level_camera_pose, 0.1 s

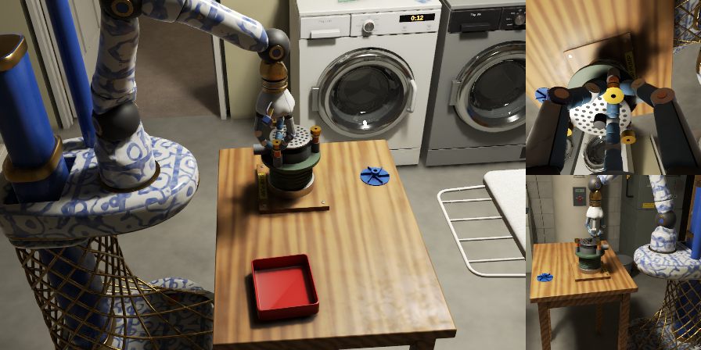R -1 793 1170, 0 100 0, -74 0 68, 20, tips 0 -17 146, 15 9 147, -16 9 147. Base. Camera 1784, -3 61 79, 100 4 0
R500698542500600500426500568020t500500500i500500500m500500500 B500500500

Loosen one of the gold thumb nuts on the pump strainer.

R500698543500600500404500528005t500513493i480490489m520489489
